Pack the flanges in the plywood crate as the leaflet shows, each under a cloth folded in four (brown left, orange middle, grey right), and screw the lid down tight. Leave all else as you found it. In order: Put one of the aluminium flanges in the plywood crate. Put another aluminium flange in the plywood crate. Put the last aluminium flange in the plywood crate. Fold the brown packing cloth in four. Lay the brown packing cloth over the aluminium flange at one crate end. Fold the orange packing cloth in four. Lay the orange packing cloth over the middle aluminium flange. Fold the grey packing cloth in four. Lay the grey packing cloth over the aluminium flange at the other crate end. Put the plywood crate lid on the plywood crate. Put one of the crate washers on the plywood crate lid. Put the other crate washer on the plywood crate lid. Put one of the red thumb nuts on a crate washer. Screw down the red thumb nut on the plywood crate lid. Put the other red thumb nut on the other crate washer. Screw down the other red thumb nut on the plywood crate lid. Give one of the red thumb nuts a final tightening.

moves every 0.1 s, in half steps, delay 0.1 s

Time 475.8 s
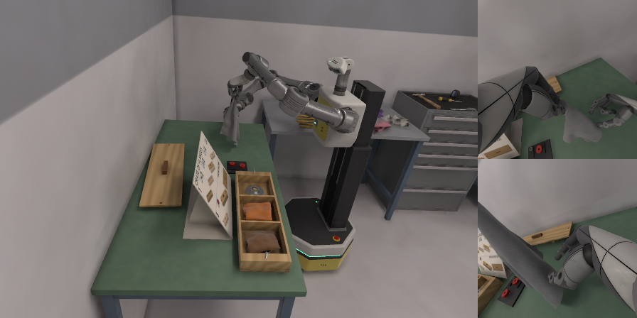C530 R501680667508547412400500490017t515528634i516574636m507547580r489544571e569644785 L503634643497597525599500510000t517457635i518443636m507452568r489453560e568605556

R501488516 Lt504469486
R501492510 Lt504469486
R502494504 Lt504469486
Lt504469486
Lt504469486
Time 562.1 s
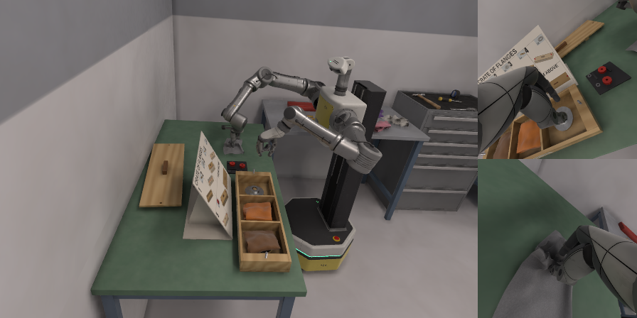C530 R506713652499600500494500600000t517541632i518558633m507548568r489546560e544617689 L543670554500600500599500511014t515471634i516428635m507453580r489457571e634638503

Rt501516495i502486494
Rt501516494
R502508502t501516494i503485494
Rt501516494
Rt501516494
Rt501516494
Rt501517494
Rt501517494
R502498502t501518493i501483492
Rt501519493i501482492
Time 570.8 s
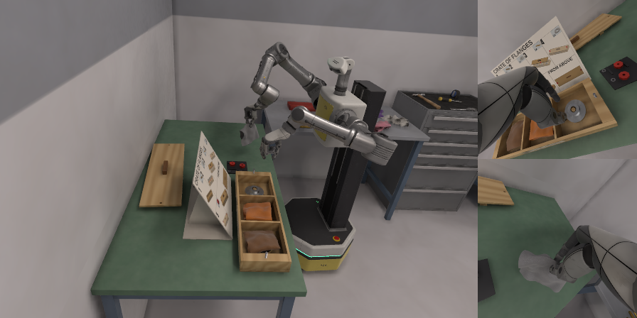C530 R529669630500600500431500572000t517542633i518558634m507548568r489546560e561582689 L547666541500600500598500519014t515471634i516428635m507453580r489457571e646627503

R534496472498474500500t502522491e515488485 L507494488
R536496475498476500500t502522491e511492489 L507492488500498500500
R536496475500476500500t502522491 L507492488
R534496474500474500500t502522491 L507494488498498500500
R534496472498474500500t502522491 L507494486498496500500
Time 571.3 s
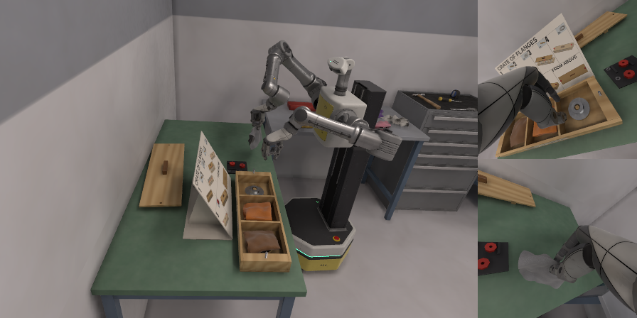C530 R538668622500600500416500554000t517542633i518558634m507548568r489546560e564579686 L548665537500600499598500521014t515471634i516428635m507453580r489457571e650622504

R536498473498476500500t502522491 L507492488
R536498473500476500500t502522491 L507494488500498500500
R536500471500476500500t502522491 L507494488500498500500
R537500467498476500500t502522491 L507494488500496502500
R535502464498476500500t502522491 L507496488
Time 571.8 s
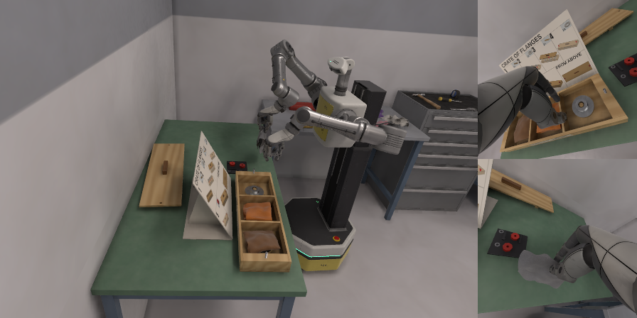C530 R547669614500600500406500533000t517542633i518558634m507548568r489546560e567578682 L549664534500600499597500524014t515471634i516428635m507453580r489457571e654615506

R537502465500474500500t502522491 L507496488500498500500
R537502463500476500500t502522491 L507494488500496500500
R537502463498476500500t502522491 L507494488
R537504465498476500500t502522491i504478490 L507496488500498500500
R535502466498476500500t502522491e512502475 L507496488500498500500
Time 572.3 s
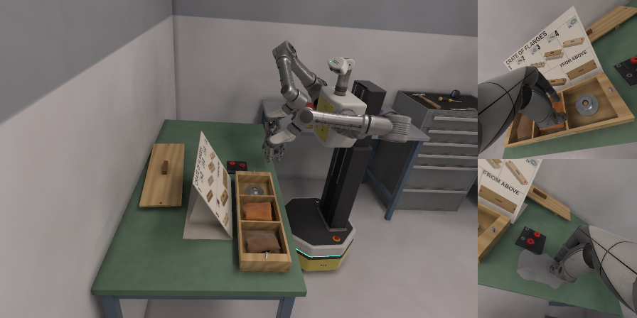C530 R556670603500600500401500511000t517542633i518558634m507548568r489546560e569579676 L550664530500600499596500527014t515471634i516428635m507453580r489457571e657606510

R533502466500478500500t502522491 L507496488
R528502472500482500500t502523491 L507494492500498500500
R522502480498486500500t502523491i504478490 L504496494
R513500489498492500500t502523490
R506498498t502523490
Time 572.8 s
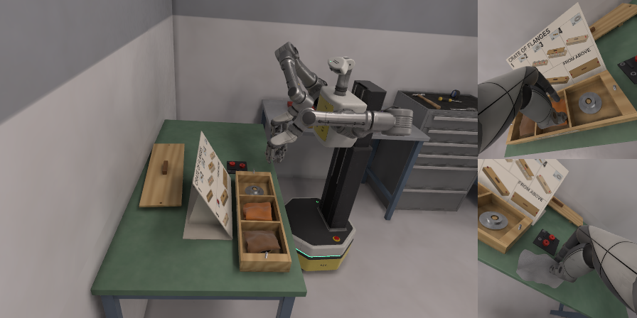C530 R563671596500600500400500496000t517542634i518558635m507548568r489546560e571579672 L551663528500600499596500528014t515471634i516428635m507453580r489457571e658603512

Rt503523490i504477489
Rt502523490
Rt503523490
Rt502524490
Rt502524490
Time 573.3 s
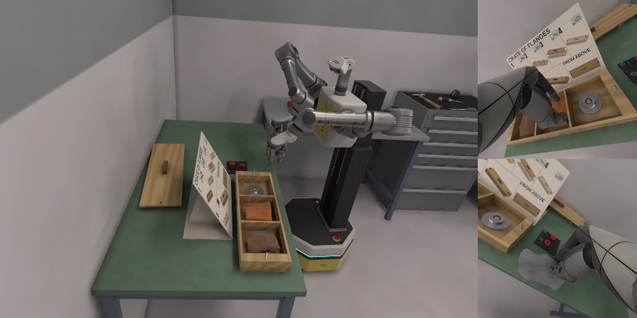C530 R563671596500600500400500496000t517542634i518558635m507548568r489546560e571579672 L551663528500600499596500528014t515471634i516428635m507453580r489457571e658603512

Rt502524490 L504496504
Rt502524490
Rt502524490
Rt502524490
Rt502524490
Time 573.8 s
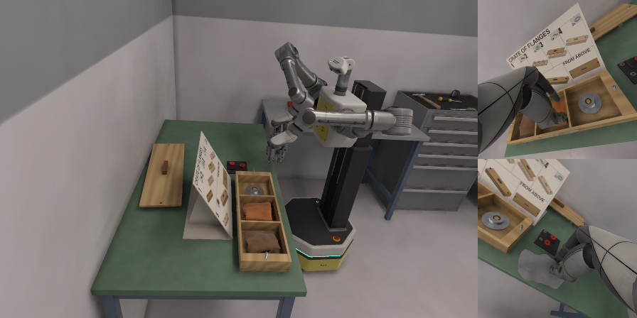C530 R563671596500600500400500496000t517542634i518558635m507548568r489546560e571579672 L551663528500600499596500528014t515471634i516428635m507453580r489457571e658602512

Rt502524490
Rt502524490
Rt502524490
Rt502524490
Rt502524490 B500501500
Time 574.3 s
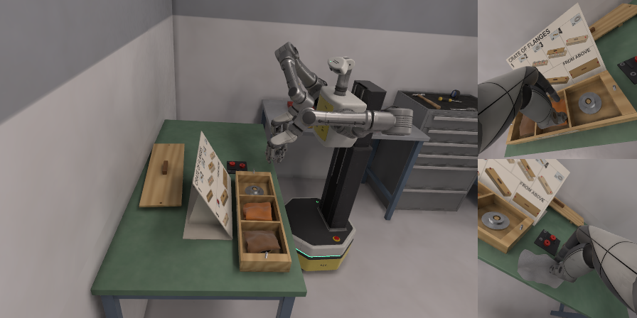C530 R563671596500600500400500496000t517542634i518558635m507548568r489546560e571579672 L551663528500600499596500528014t515471634i516428635m507453580r489457571e658602512

Rt502524490 B500507500
Rt502524490 B500517500
Rt502524490 B500528499
Rt502524490 B501538499
Rt502524490 B501545499
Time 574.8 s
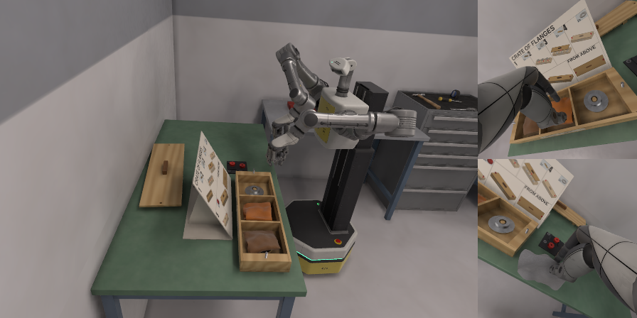C530 R564671585500600500400500496000t517542634i518558635m507548568r489546560e572579661 L552663517500600499596500528014t515471634i516428635m507453580r489457571e659602501

Rt502524490 B501551499
Rt502524490 B501554499
Rt502524490 B501555499
Rt502524490 B500554499
Rt502524490 B500551499
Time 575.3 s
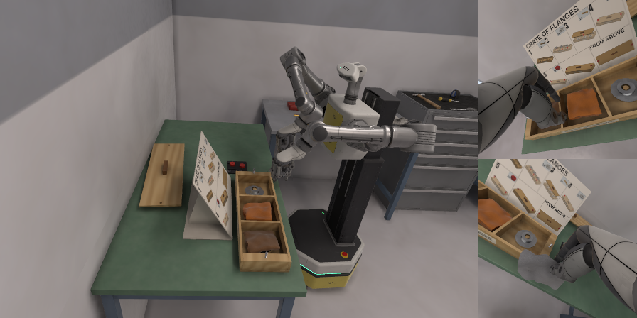C530 R566671557500600500400500496000t517542634i518558635m507548568r489546560e575579633 L554663489500600499596500527014t515471634i516428635m507453580r489457571e662602472

Rt502524490 B501545499
Rt502524490 B501537499
Rt502524490 B500528499
Rt502524490 B500517500
Rt502524490 B500507500
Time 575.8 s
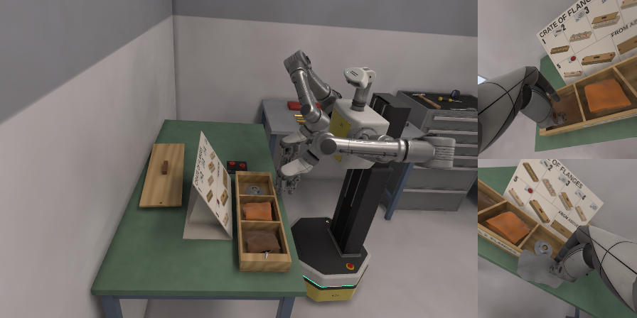C530 R568671539500600500400500497000t517542634i518558635m507548568r489546560e577579616 L556663471500600500596500527014t515471634i516428635m507453580r489457571e663602454

Rt502524490
Rt502524490
Rt502524490
Rt502524490
Rt502524490
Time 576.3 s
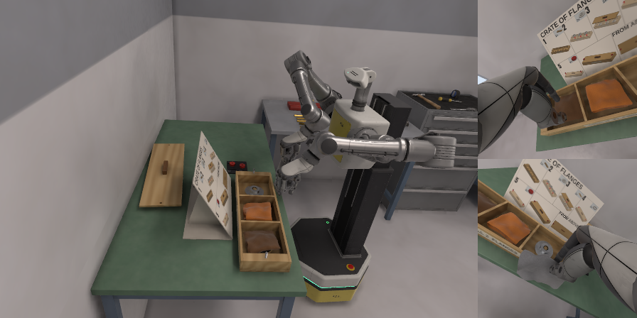C530 R568671539500600500400500497000t517542634i518558635m507548568r489546560e577579615 L555663471500600499596500527014t515471634i516428635m507453580r489457571e663602454

Rt502524490
Rt502524490
Rt502524490
Rt502524490
Rt502524490
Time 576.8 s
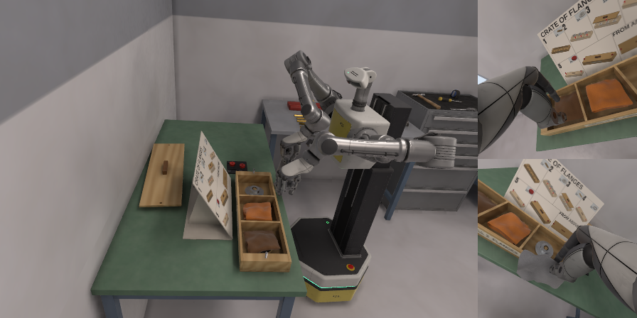C530 R568671539500600500400500497000t517542634i518558635m507548568r489546560e577579615 L555663471500600499596500527014t515471634i516428635m507453580r489457571e663602454

Rt502524490
Rt502524490
Rt502524490
Rt502524490
Rt502524490
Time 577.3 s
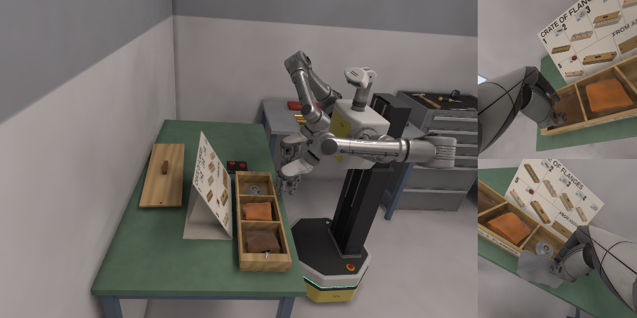C530 R568671539500600500400500497000t517542634i518558635m507548568r489546560e577579615 L555663471500600499596500527014t515471634i516428635m507453580r489457571e663602454

Rt502524490
Rt502524490
Rt502524490
Rt502524490
Rt502524490
R504502502t502524490
R506506500t502524490
R508514499t502524490e493518488
R508522497t502524490e481532487
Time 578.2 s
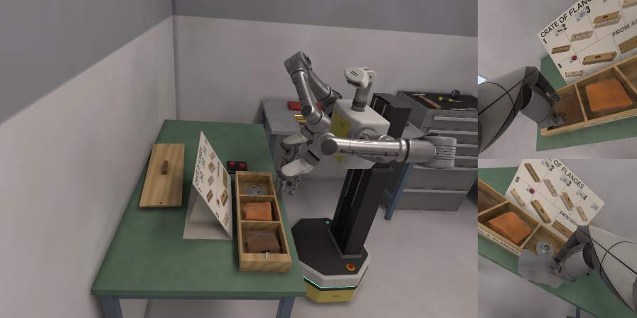C530 R569672539500600500400500496000t517542634i518558635m507548568r489546560e577580614 L556663471500600499596500527014t515471634i516428635m507453580r489457571e663602454

R508530497t502524490e479536485
R506532496500498502500t502524490e487530483
R500530500t502524490e493522486
R494528502t502524490
R484524501t502524490
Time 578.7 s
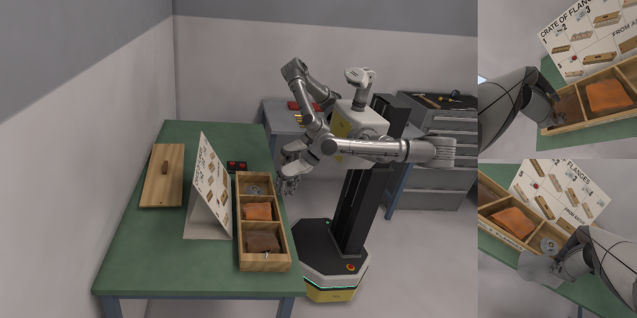C530 R569681538500600500400500496000t517542634i518558635m507548568r489546560e573587611 L556663471500600499596500527014t515471634i516428635m507453580r489457571e663602454

R476520500t502524490
R472518502t502524490
R472514502t502524490
R470512500t502524490
R470512500t502524490
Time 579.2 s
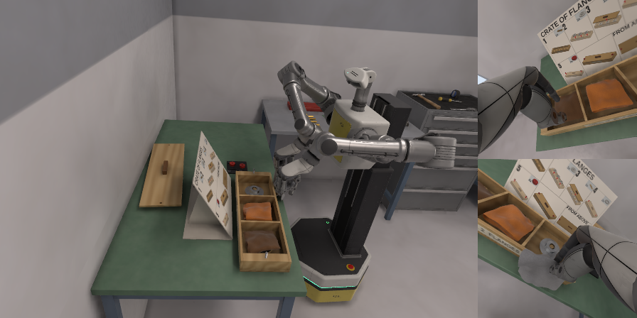C530 R561686537500600500400500496000t517542634i518558635m507548568r489546560e570591611 L555663471500600499596500527014t515471634i516428635m507453580r489457571e663602454

R470512500t502524490
R468512500t502524490
R468510502t502524490
R468510502t502524490
R470510502t502524490
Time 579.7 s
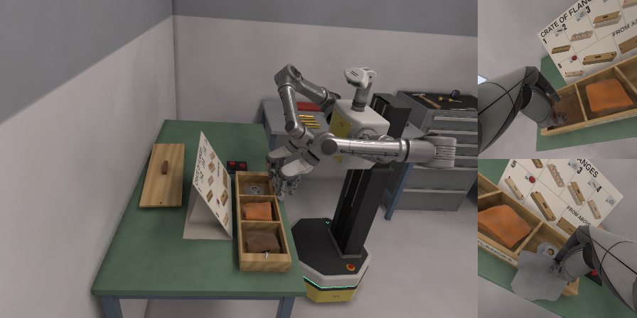C530 R552690537500600500400500496000t517542634i518558635m507548568r489546560e566595613 L555663471500600499596500527014t515471634i516428635m507453580r489457571e663602454

R468510500t502524490
R468510500t502524490
R468510502t502524490
R468510502t502524490
R468510500t502524490
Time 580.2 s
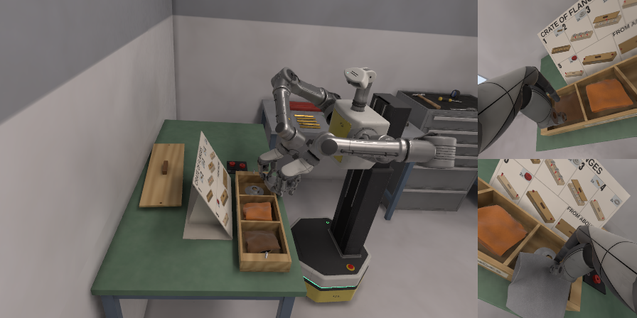C530 R543693536500600500400500496000t517542634i518558635m507548568r489546560e563600614 L555663471500600499596500527014t515471634i516428635m507453580r489457571e663602454

R470512500t502524490
R470510500t502524490
R470510502t502524490
R470512502t502524490
R470514500t502524490
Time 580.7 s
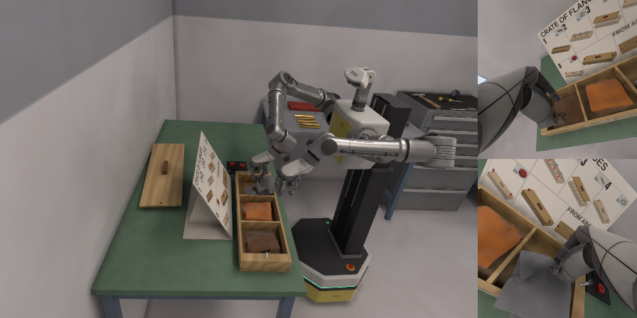C530 R534696536500600500400500496000t517542634i518558635m507548568r489546560e561605615 L555663471500600499596500527014t515471634i516428635m507453580r489457571e663602454

R470516500t502524490
R472516500t502524490
R476516500t502524490
R480514501t502524490
R486510503t502524490
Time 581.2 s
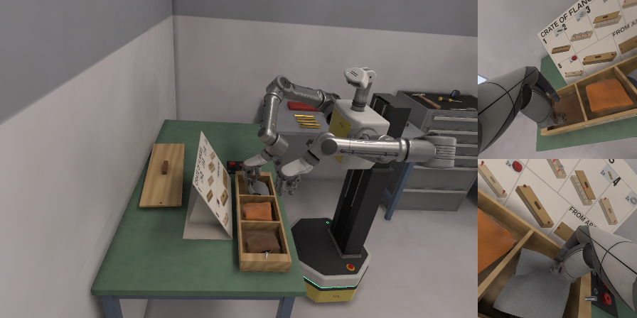C530 R526701536500600500400500496000t517542634i518558635m507548568r489546560e559610614 L555663471500600499596500527014t515471634i516428635m507453580r489457571e663602454

R492504503t502524490
Rt502524490
Rt502524490
Rt502524490
Rt502524490
R502498502t502524490
Rt502524490
Rt502524490
Rt502520492i504481492m500500501r500500501
R500498502t500507497i501494497m500498504r500498505
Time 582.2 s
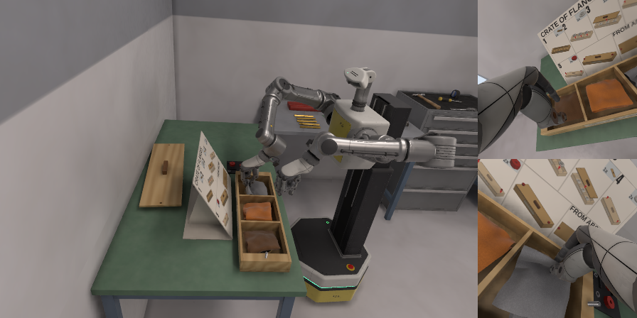C530 R525702536500600500400500496000t517542634i518558635m507548568r489546560e558611614 L555663471500600499596500527014t515471634i516428635m507453580r489457571e663602454

R498498502t499494500i499508500m500497508r500499506
R498498502t498490501i498512501m500499511r500497508
R498498502t498489501i498513501r500499507
R498496502t499493501i499507501r500499505
R496496502t500498500i500502500r500500502
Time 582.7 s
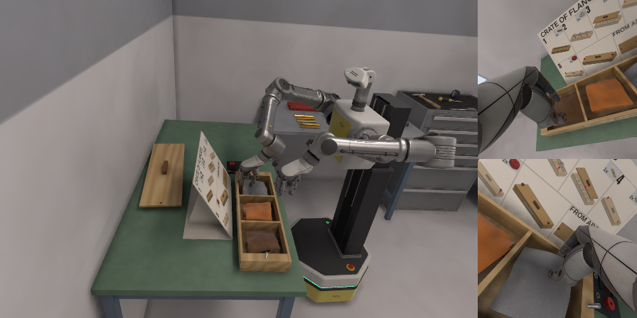C530 R524702536500600500400500496011t515531634i516570635m507547580r489544571e558611614 L555663471500600499596500527014t515471634i516428635m507453580r489457571e663602454

hold
R500498502i500499500
hold
hold
R500490504
R498482504
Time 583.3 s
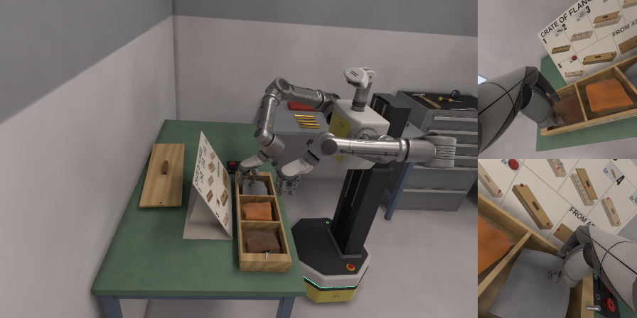C530 R523701536500600500400500496011t515531634i516570636m507547580r489543571e558611615 L555663471500600499596500527014t515471634i516428635m507453580r489457571e663602454

R496472502
R494464502
R498456502
R502454502
R506454502
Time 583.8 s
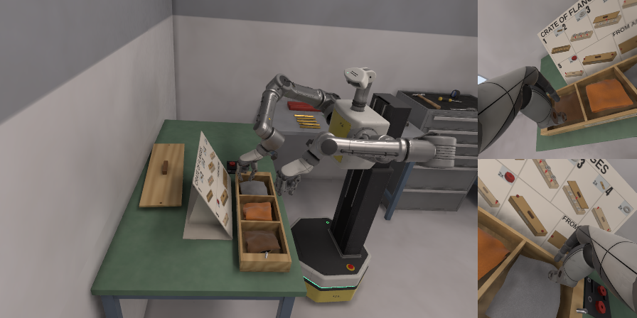C530 R522692536499600500400499496011t515531634i516570635m507547580r489543571e559606617 L555663471500600499596500527014t515471634i516428635m507453580r489457571e663602454

R508456506
R511458513
R511462519500498498500
R512468527500496498500
R512470535500496500500e502470530
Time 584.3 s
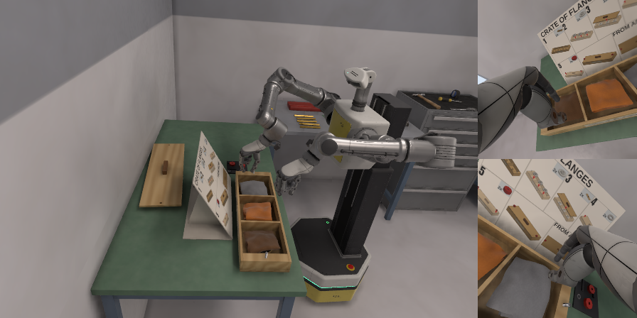C530 R524682539500600500400500494011t515531634i516570635m507547580r489543571e560599622 L555663471500600499596500527014t515471634i516428635m507453580r489457571e663602454

R514472537500496500500
R514472535500496498500
R512472535500496498500
R510474533500496500500
R508480527
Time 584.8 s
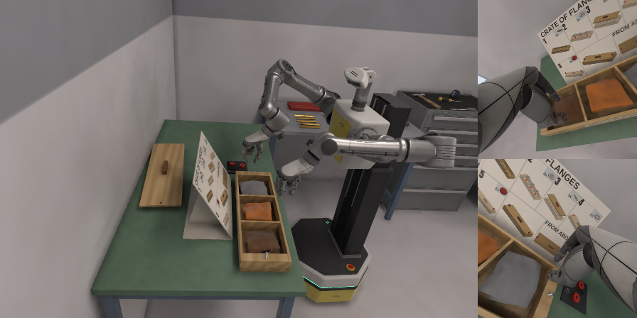C530 R527675548500600499400500490011t515531634i516569635m507547580r489543571e560592632 L555663471500600499596500527014t515471634i516428635m507453580r489457571e663602454

R507486518502498498500
R505492510
R504496504
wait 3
Rt499496501i500507502m500500505r500500501
Rt497484503i501520503m499502521r500498514
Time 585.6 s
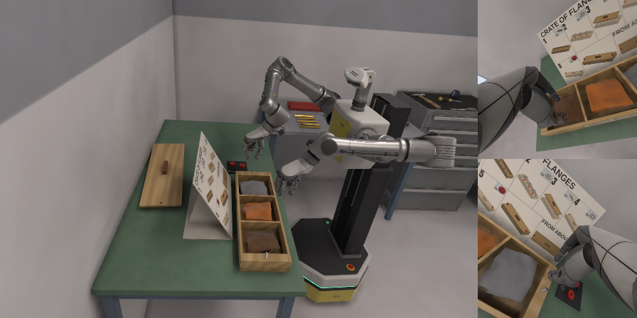C530 R528673550501600500401501489011t515531634i516570636m507547580r489543571e560590635 L555663471500600499596500527014t515471634i516428635m507453580r489457571e663602454

Rt495470501i504532501m498523545r499508539
Rt495466498i508533498m497554548r498548557
Rt496474496i507523496m501562531r499567544
Rr501558518
Rm502519500r501526501
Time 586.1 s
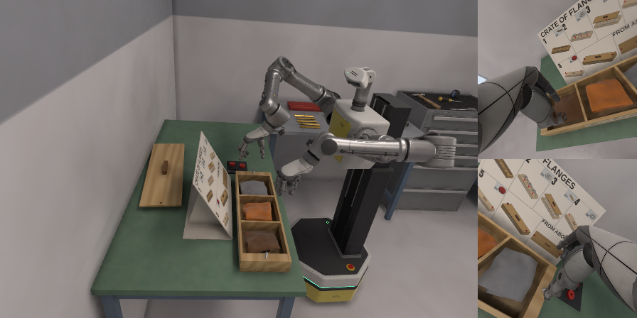C530 R528673550501600500401501489098t509493634i524610635m505603636r488595633e560590635 L555663471500600499596500527014t515471634i516428635m507453580r489457571e663602454

Rr501510498
R502498504t500502501i500496501m500498500r500500499
R499498516t501506501i500492501m500493500r500496499 L508496503
R494498530498500500500t501509501i500489501m500490500r500491500 L512496503
R489498547496500500500t502510500i500489500m500489500r500490500 L516494505500498500500
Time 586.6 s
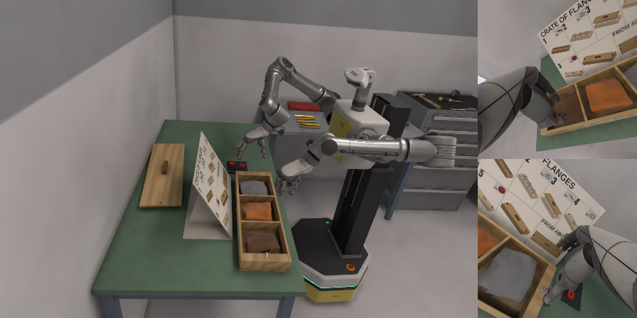C530 R528673552501600500401501489097t509493634i524606636m506607635r489607631e560590638 L556663471500600499596500527014t515471634i516428635m507453580r489457571e664600455

R486498563496500500500t501507500i500490500m500489500r500489500 L520496505500496500500
R481498573496500500500i500490500m500489500r500489500 L524494506
R479500577496500500500t501502499i500489500m500489500r500489500 L526494506500498500500
R479500575496500500500t501506500i500496500m500495500r500495500 L526496506500498500500
R477498573496500500500t501509500i500496500m500495500r500495500 L526496504500496500500
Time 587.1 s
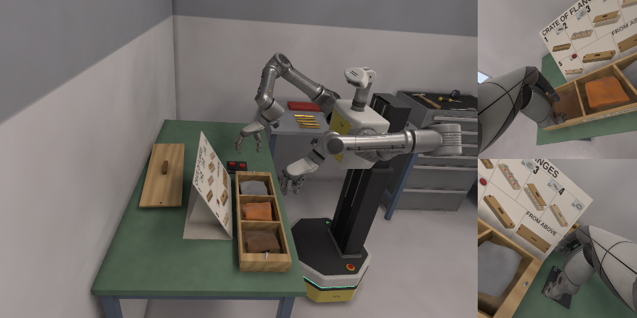C530 R523673569501600496401500489070t511503634i524589636m506590635r489590631e558589657 L561662472500600500596500529014t515471634i516428635m507453580r489457571e669592461

R470502568496500500500t502510500m500497500e500506562 L526494502500496500500
R460504562496500500500t500501500m500498500 L528494502502496500500
R450504555496500500500t500514499i500490499m500494499 L530496502
R445506551496498500500t500501500i500499500m500499500 L530496502500498500500
R441508548496498500500t500502500i501500500 L530496504500496500500
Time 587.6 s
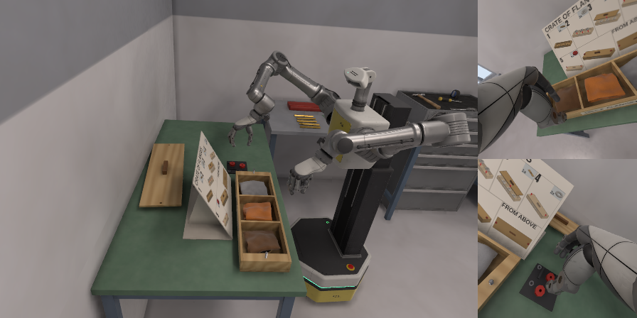C530 R512674585501600492401500489051t513516634i524582635m506584635r489587631e558593673 L568661472500600500595500532014t515471634i516428635m507453580r489457571e676587466

R441508548494498500500t500498500i500505500 L530496504
R441508548i500502500 L530496502500498498500
R441508548496498502500 L530496502500498498500e519498509
R443508544494498502500 L528496502500496500500e522502505
R447506543 L526496504e520504503
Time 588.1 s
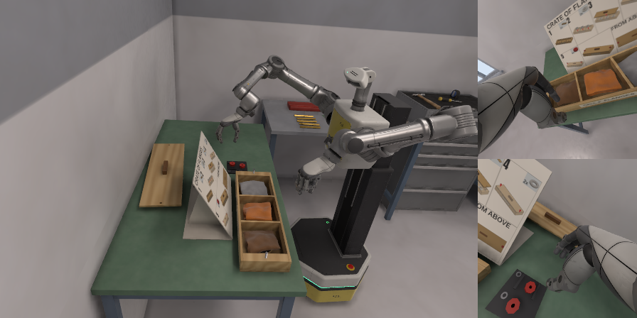C530 R495677598502599489401500486054t513516634i525586636m506586635r489587631e556602683 L576661473500600500594500535014t515471634i516428635m507453580r489457571e683585471

R460504533496500500500 L522496503e516508499
R475502522 L516496503e508510497
R487500513 L510498501e500508494
Le496504496
hold
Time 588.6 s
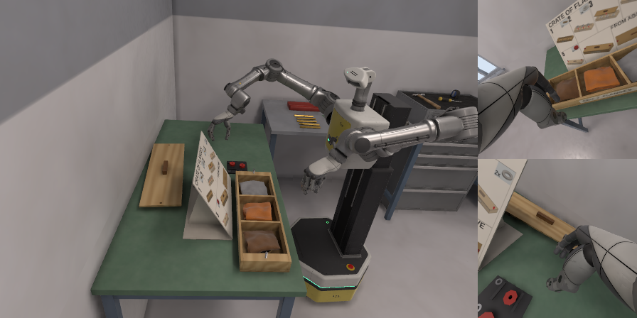C530 R487678604502599486401500486054t513516634i525586636m506586635r489587631e556605686 L579661473499600500593500536014t515471634i516428635m507453580r489457571e687586471

hold
hold
B506499500
B517498500
B528497500
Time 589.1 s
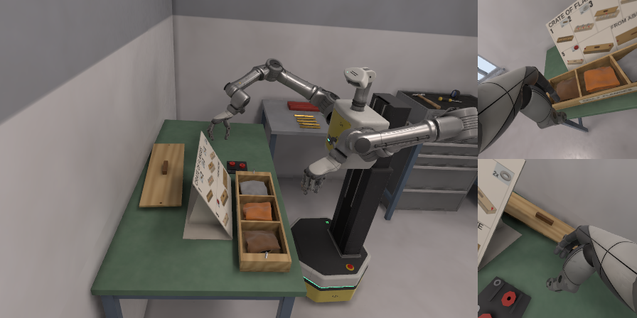C530 R485677604501599486401499486054t513516634i525586636m506586635r489587631e553605686 L577660473499600500593501536014t515471634i516428635m507453580r489457571e683586471

B538496500
B546496500
R502498502 B551495500
B552494500
B551494500
